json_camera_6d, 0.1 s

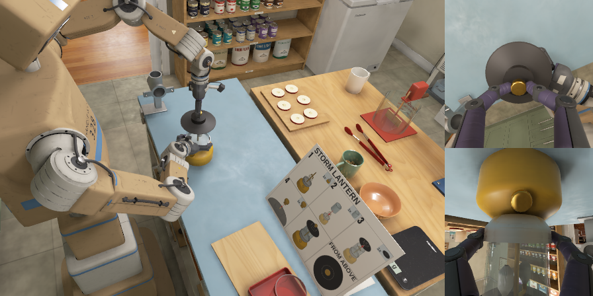R -103 -30 1321, 26 -22 94, -93 -32 19, 93, tips 0 -57 146, 0 53 146. L -88 -133 1213, -8 66 74, -4 74 -67, 18, tips 0 17 145, 0 -17 145. Base. Camera 1059, 8 -67 -74
{"right": {"position": [-0.103, -0.030, 1.321], "rotation": [-0.255, 0.923, 0.288, -0.931, -0.315, 0.185], "gripper": 0.093, "thumb": [0.000, -0.057, 0.146], "index": [0.000, 0.053, 0.146]}, "left": {"position": [-0.088, -0.133, 1.213], "rotation": [0.996, 0.081, 0.033, -0.038, 0.743, -0.668], "gripper": 0.018, "thumb": [0.000, 0.017, 0.145], "index": [0.000, -0.017, 0.145]}, "base": [0.000, 0.000, 0.000]}

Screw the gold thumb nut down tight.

{"right": {"position": [-0.102, -0.030, 1.321], "rotation": [-0.255, 0.923, 0.288, -0.930, -0.316, 0.186], "gripper": 0.078, "thumb": [0.000, -0.042, 0.147], "index": [0.000, 0.027, 0.145]}, "left": {"position": [-0.088, -0.133, 1.213], "rotation": [0.902, 0.365, -0.231, -0.425, 0.653, -0.627], "gripper": 0.003, "thumb": [0.000, -0.011, 0.129], "index": [0.000, 0.023, 0.120]}, "base": [0.000, 0.000, 0.000]}
